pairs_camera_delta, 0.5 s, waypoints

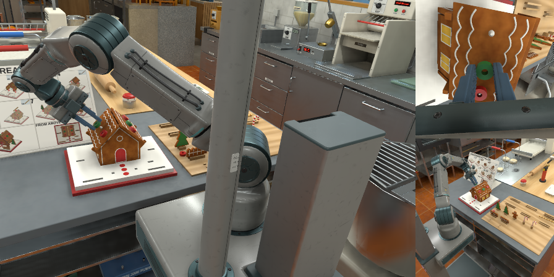R -358 -50 1024, 57 53 63, 55 -81 19, 22. Base. Camera 603, 8 -89 -46

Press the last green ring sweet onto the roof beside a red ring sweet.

position x=+9 y=+7 z=+6 grip=-6 | base forward=+0 left=+0 turn_left=+0.0
